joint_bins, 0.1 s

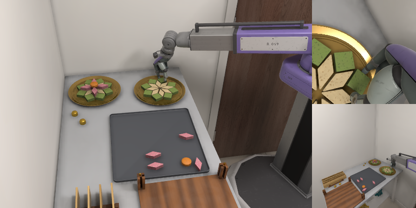R joints 48 80 170 -11 -66 41, 493 -514 852, -2 34 -94, 7 -94 -34, 21, tips 16 19 122, 15 76 123, 6 34 84, -8 31 77, -18 32 68. Torso joints 696. Camera 1209 662 1753, -40 -68 -61, -87 49 2

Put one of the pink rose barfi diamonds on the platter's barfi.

128 128 127 128 128 129 55 128 128 128 128 128 128 128 128 128 128 128 128 128 128 128 128
